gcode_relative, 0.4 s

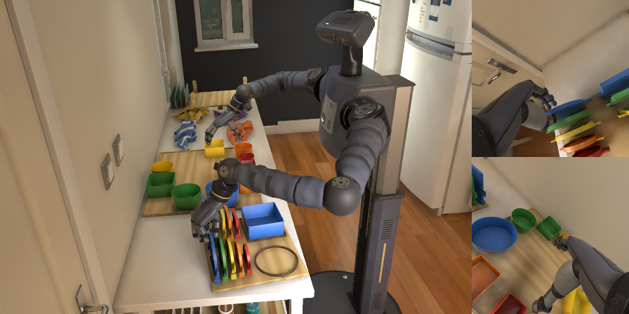R 480 -270 193, 0 0 -100, 99 17 0, 96, tips 15 -22 117, 21 116 118, 4 116 119, -12 117 116, -28 112 97. L 575 318 155, -15 2 -99, -98 -16 15, 13, tips 15 -33 124, 24 -61 126, 6 -61 126, -10 -41 63, -22 -40 57. Base. Camera 563 1279 894, -7 -89 -45, -99 11 -5

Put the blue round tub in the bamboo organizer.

T2 G91 G1 X-7.4 Y-25.6 Z34.7 A-0.2 B0.4 C-4.0 S23.3
T2 M100 (thumb) 0.0 5.7 -0.5
T2 M100 (index) 0.0 -5.9 0.0
T2 M100 (middle) 0.0 -6.9 0.0
T2 M100 (ring) 0.0 1.3 1.8
T2 M100 (little) 1.0 0.5 1.6
